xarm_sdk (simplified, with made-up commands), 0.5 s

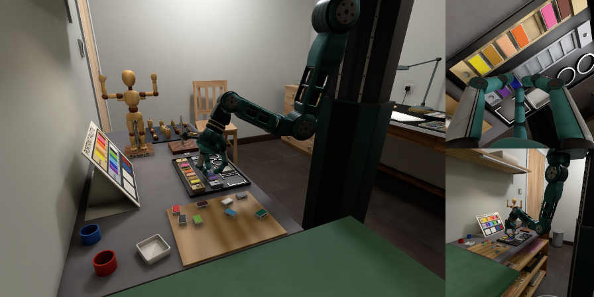R 430 -159 838, -4 -23 -97, -95 -30 11, 20, tips 0 -21 152, 11 6 148, -18 11 152. Base. Camera 795 501 1215, -50 -78 -37, -84 54 -1
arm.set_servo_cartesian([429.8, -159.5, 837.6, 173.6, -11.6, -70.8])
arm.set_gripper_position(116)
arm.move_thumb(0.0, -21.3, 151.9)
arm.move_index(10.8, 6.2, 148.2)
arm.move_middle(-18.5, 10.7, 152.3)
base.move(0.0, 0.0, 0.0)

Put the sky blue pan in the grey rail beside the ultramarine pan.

arm.set_servo_cartesian([429.9, -159.6, 840.0, 173.4, -11.5, -70.7])
arm.set_gripper_position(220)
arm.move_thumb(0.0, -27.4, 152.3)
arm.move_index(22.8, 13.7, 151.9)
arm.move_middle(-23.5, 13.7, 152.7)
